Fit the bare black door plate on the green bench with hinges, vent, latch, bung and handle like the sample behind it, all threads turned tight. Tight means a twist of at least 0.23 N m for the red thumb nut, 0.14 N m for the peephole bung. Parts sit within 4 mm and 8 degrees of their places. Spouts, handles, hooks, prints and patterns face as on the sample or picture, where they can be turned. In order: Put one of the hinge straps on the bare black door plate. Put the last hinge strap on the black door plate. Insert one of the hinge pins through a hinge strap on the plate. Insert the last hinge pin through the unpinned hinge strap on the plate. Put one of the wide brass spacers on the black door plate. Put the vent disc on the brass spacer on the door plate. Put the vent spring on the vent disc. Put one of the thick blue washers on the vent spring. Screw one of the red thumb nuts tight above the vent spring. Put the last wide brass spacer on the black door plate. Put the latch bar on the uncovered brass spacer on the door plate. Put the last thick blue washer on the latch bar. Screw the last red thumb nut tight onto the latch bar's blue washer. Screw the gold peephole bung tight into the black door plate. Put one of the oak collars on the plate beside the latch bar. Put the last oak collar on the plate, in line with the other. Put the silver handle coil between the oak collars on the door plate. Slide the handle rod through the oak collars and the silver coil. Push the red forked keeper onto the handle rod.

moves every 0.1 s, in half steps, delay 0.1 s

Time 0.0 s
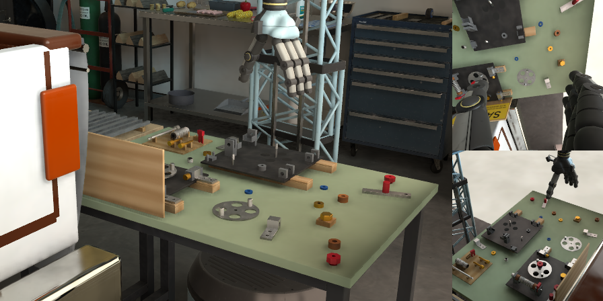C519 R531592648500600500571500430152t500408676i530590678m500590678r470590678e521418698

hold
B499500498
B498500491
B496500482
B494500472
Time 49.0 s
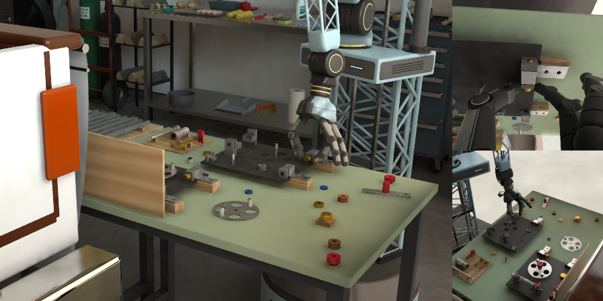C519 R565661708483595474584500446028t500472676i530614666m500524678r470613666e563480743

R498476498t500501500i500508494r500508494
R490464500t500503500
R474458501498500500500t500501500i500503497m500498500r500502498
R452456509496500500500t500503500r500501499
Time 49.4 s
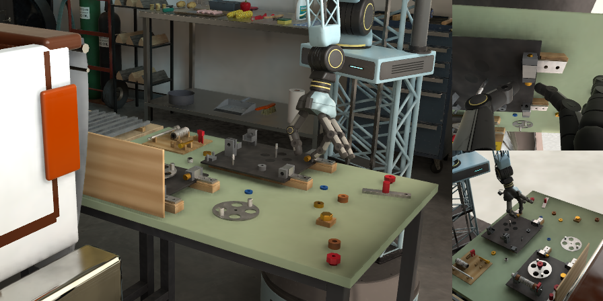C519 R563655708483595474584500446029t500472676i530624658m500524678r470623658e567474749

R434460516496500500500i500500499m500496499
R419468524494500500500t500508498i500496504m500488496r500499501e460478565
R411476532494500500500t500502500i500501500m500501500r500502498e455486563
R409484540494500498500m500503501e451490561
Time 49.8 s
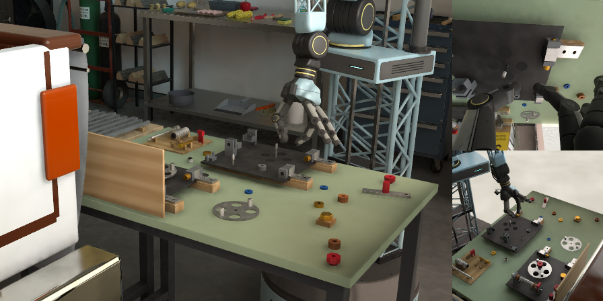C519 R548647712484594470584497446017t500476675i530623658m500517676r470622659e559468763

R409490544494500498500e449496561
R409492542494502500500r500503497e447502561
R407494540494500500500e445504561
R407498538494500500500r500504496e443510561
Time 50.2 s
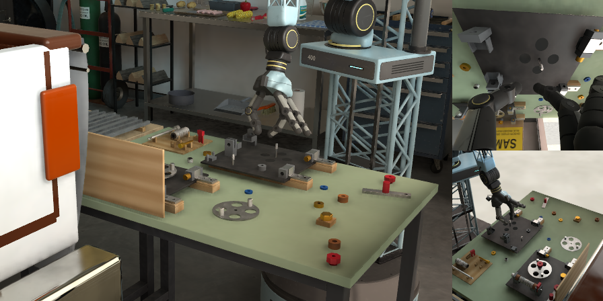C519 R528644721484593466584494446023t500476675i530624658m500522678r470622660e547468777

R405502536494500500500e443514563
R407502534494500500500e443518563
R411502534494500500500e444520565
R419506532494500500500e449522561
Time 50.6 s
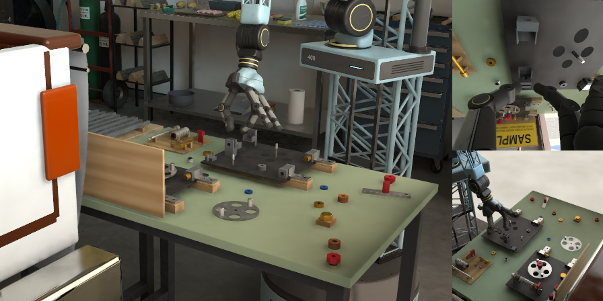C519 R507644728485591462584491446023t500476675i530624658m500522678r470622659e535472791

R427508526494500500500e453524557
R431508524494500500500e453528563
R431510526e450532573
R433514526496500500500e446540583
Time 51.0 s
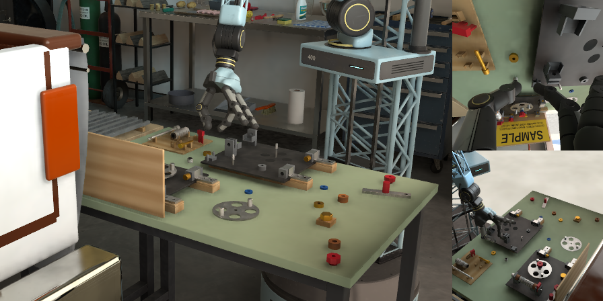C519 R491646734486590459584489447023t500476675i530624658m500522678r470622659e524478805

R431520526494500500500e442550589
R425528528494500500500e440564597
R427532526494500500500
R443530521494500500500
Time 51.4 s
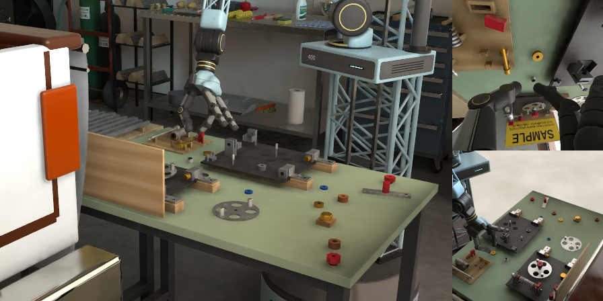C519 R475651740486588456584487447023t500476675i530624658m500522678r470622660e510492827

R464522513
R484512506
hold
hold
